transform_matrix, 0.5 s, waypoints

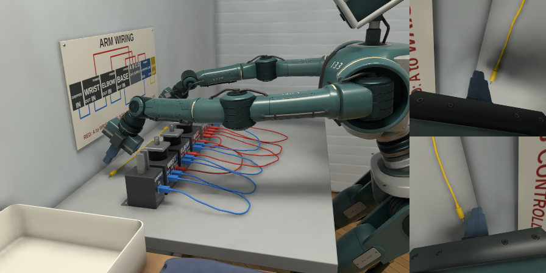R 773 -200 56, 64 -3 -77, 77 1 64, 0. L 770 235 54, 61 5 -79, -79 1 -61, 0. Base. Camera 189 1137 483, 27 -90 -34, -96 -27 -3
right matrix: 0.011 0.771 0.637 0.773 1.000 0.010 -0.030 -0.200 -0.029 0.637 -0.771 0.056; gripper: 0.000
left matrix: 0.027 -0.793 0.609 0.770 -0.999 0.007 0.053 0.235 -0.046 -0.609 -0.792 0.054; gripper: 0.000
base: 0.000 0.000 0.000

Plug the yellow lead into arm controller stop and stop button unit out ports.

right matrix: 0.026 0.767 0.642 0.775 0.999 0.002 -0.043 -0.201 -0.035 0.642 -0.766 0.054
left matrix: 0.037 -0.789 0.614 0.772 -0.998 0.001 0.061 0.234 -0.049 -0.615 -0.787 0.053
